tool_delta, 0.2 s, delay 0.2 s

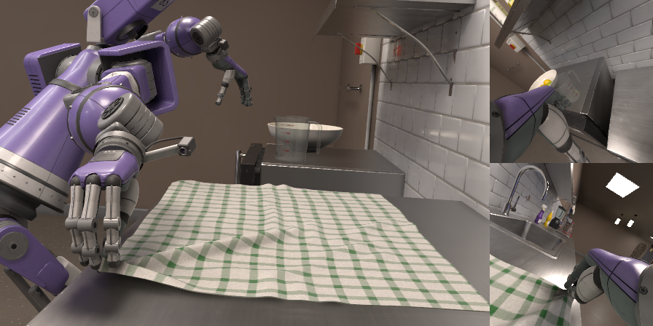R -139 204 606, 7 90 -43, -13 -42 -90, 0, tips 11 45 122, 21 52 125, 3 56 126, -12 48 121. L -28 71 1691, 0 100 0, -75 0 -66, 96, tips 15 12 123, 21 -106 124, 4 -106 125, -13 -107 122. Camera 1144, 1 15 99, 100 -6 0

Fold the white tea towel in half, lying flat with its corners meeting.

R546498481499503480500t506509497i499492497m501493497r500500500
